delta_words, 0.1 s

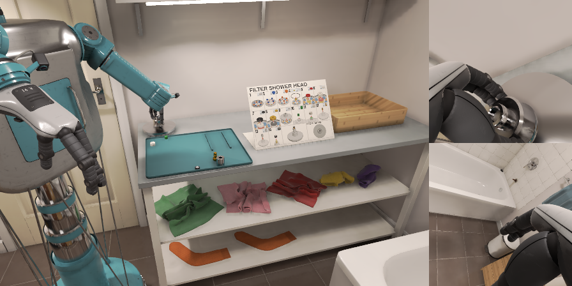R -229 236 362, 0 100 0, 88 0 -48, 96, tips 15 -12 123, 21 106 124, 4 106 125. L -324 602 1420, 1 100 0, 66 -1 -75, 51, tips 15 -13 124, 24 -79 125, 7 -79 125. Base. Camera 1465, -1 47 88, 100 3 0

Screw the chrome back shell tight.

R away 1 L down 3 cw 26 tipleft 1 close 15t502470494i499515498m500515497 B500500500
